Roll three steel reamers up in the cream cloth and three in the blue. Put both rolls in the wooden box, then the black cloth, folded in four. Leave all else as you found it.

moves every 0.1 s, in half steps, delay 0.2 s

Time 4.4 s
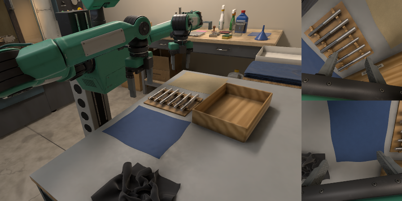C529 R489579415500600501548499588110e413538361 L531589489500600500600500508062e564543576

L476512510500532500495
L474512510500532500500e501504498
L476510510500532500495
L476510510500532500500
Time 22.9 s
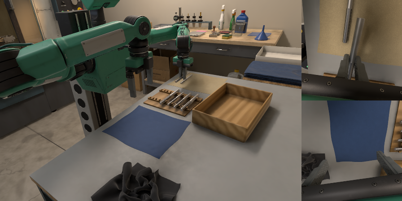C529 R489579415500600501548499588110e413538361 L544619532500600499581500442013e547563626

L549504560
L538512548
L527520535502498500500
L515528519
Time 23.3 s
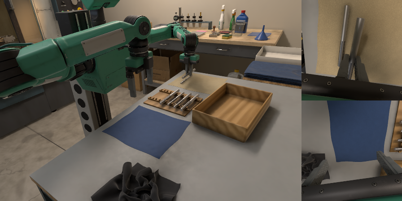C529 R489578416500600500548499588110e413538361 L555620545500600499581500442013e538564637

L506530509
L501528504500500498500
L498522500
L496514499
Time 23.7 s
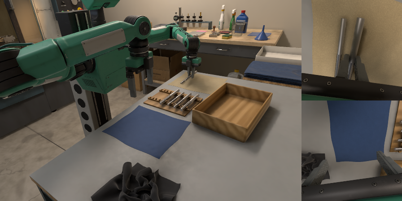C529 R489579415500600500548499588110e413538361 L557627548500600500582500443013e536566639

L498506499
L498502500
hold
hold
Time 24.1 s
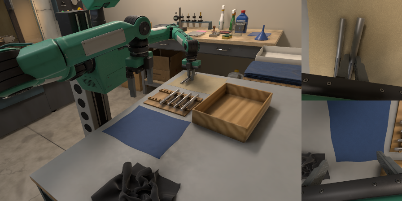C529 R489579415500600500548499588110e413538361 L557630548500600500582500443013e536567638

hold
hold
hold
L498496499
Le505494497
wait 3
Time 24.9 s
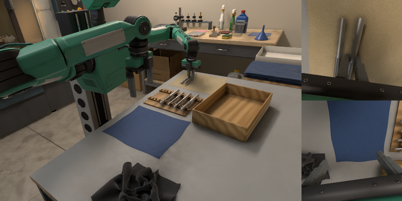C529 R489579415500600500548499588110e413538361 L557630548500600500582500443013e537566638

hold
L498498500
L498500500
L498502500
L498502500
L498502500
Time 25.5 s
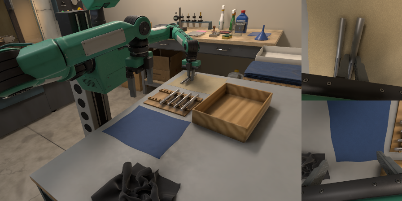C529 R489579415500600500548499588110e413538361 L557630548500600500582500443013e537566638

L498502500
L498502499
L498498500
hold
L498498500
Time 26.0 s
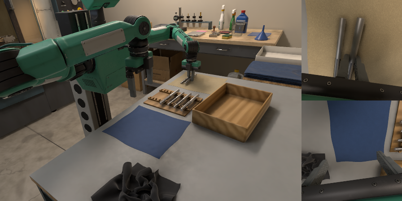C529 R489579415500600500548499588110e413538361 L557631548500600500582500443013e537566638

hold
hold
hold
L498498500500500500510
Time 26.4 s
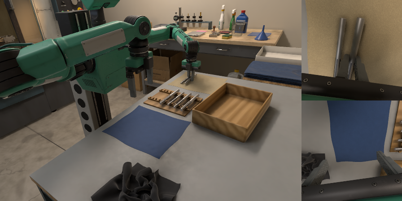C529 R489579415500600500548499588110e413538361 L557631548500600500582500443013e537566638

L498498500500500500506
hold
hold
hold
hold
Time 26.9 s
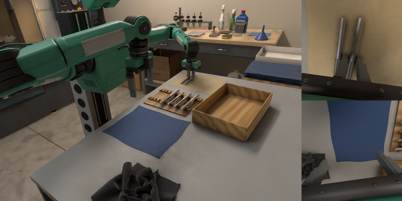C529 R489579415500600500548499588110e413538361 L557631548500600500582500443019e537566638

hold
hold
L498496500
L498492500
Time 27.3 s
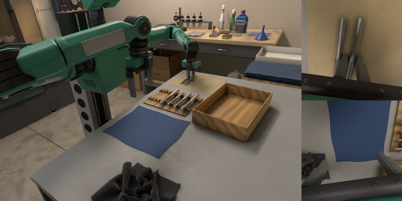C529 R489579415500600500548499588110e413538361 L557631548500600500582500443019e537566638

L498486499
L498480500
L500472500
L498466499
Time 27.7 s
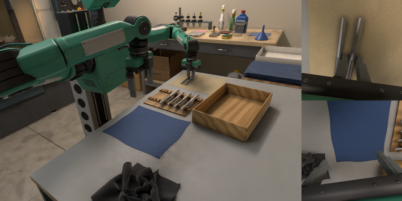C529 R489579415500600500548499588110e413538361 L557628548500600500582500443019e537566638

L494462493
L491462488
L481468472
L471480456500500500504
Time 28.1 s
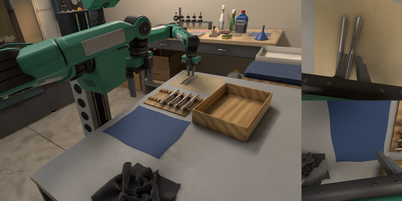C529 R489579415500600500548499588110e413538361 L556621546500600500582500442019e537564638

L461490439
L455496431500502500500e551494439
L452498427e553492430
L454498427498502500503e550492424
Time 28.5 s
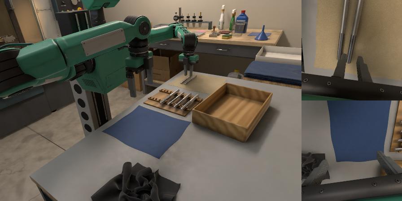C529 R489579415500600500548500588110e413538361 L549618534500600500582500442023e546563627

L454498427
L454498427
L452498427
L452496427500502500504
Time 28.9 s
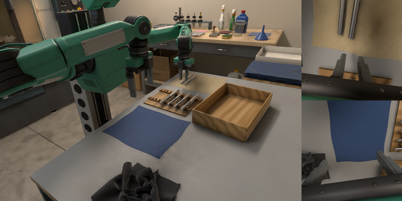C529 R489579415500600500548500588110e413538361 L539618518500600500581500441026e557562610

L452498427e533492404
L452498427
L452498427
L454498429499502502503
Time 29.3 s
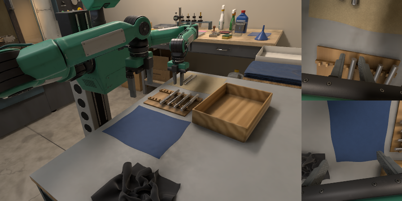C529 R489579415500600500548499588110e413538361 L528618500501600500581500441030e564561589

L458502436
L462506443
L471514457
L481520474
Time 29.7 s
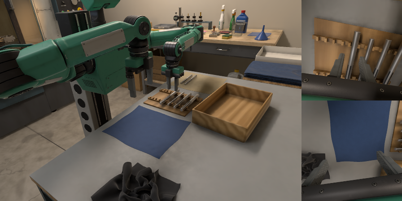C529 R489579415500600500548499588110e413538361 L520619488500600500580500440033e566561569

L491524488
L497528497
L498526500
L499522502
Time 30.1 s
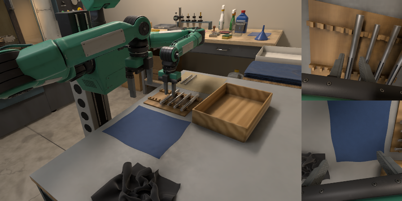C529 R489579415500600501548499588110e413538361 L518625484500600500580500440033e566565564

L499516502
L500508502
L500502502
hold
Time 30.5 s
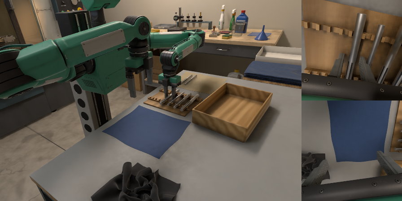C529 R489579415500600501548499588110e413538361 L518628484500600500580500440033e566567563

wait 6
L499500502500500500467
hold
hold
L500498502
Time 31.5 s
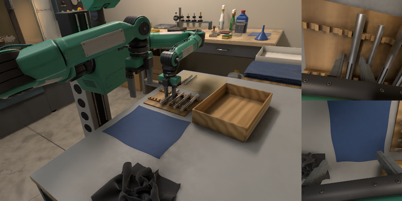C529 R489579415500600501548499588110e413538361 L518628484500600500580500440017e566567564

hold
hold
L499494502e500490500
L499486502
L499474502
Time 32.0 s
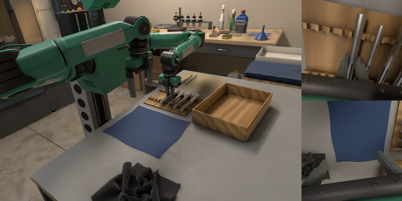C529 R489579415500600501548499588110e413538361 L518628484499600500580500440015e566566564

L501468504
L507464511
L513464522
L528474539
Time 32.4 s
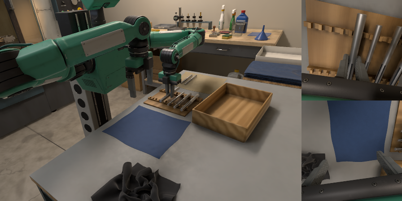C529 R489579415500600501548499588110e413538361 L519622485499600500580500440015e566563565

L540484556
L549492567
L552496574500498498500
L553498576e478496600
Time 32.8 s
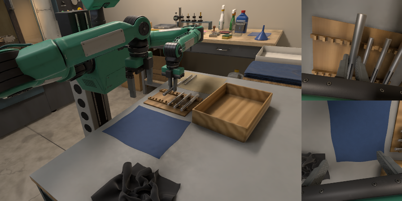C529 R489579415500600501548499588110e413538361 L525619494499600500580500440015e565562581

Re504500501 L555498575502498500500
L555496575
L554496573
L554500573
